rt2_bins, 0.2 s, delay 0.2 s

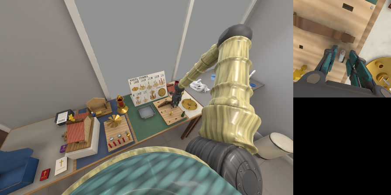R 553 -638 26, -1 0 -100, -5 -100 0, 36. Base. Camera 120 -43 825, 60 -35 -72, -50 -86 0

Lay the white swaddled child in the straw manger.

0 128 128 128 128 128 128 250 128 128 128
